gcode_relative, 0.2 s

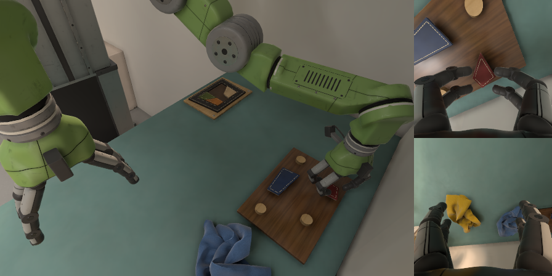R 370 -117 225, 0 0 -100, 0 100 0, 126, tips 18 -74 147, 18 74 147, -18 74 147, -18 -74 147. L 598 358 36, -1 0 -100, 46 89 0, 34, tips 18 25 131, 18 -25 131, -18 -26 131, -18 25 131. Base. Camera 639 -101 546, -53 47 -71, 66 75 0

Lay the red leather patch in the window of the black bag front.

T2 G91 G1 X0.2 Y-0.4 Z-9.6 A0.0 B0.0 C0.0 S33.7
